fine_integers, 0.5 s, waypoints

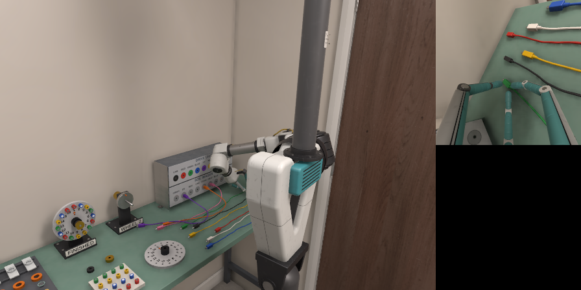R 524 -607 26, -8 -74 -67, 7 67 -74, 19, tips 0 -22 200, 11 6 199, -11 6 199. Base. Camera -272 614 716, 61 -74 -29, -77 -64 2
52401,-60651,2582,-1497,-28217,12557,1937,0,-2246,19964,1125,633,19931,-1113,650,19920,0,0,0

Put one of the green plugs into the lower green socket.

52305,-61602,1310,-1486,-28239,12559,1960,0,-2297,19975,1134,628,19926,-1191,725,19936,2,3,-2
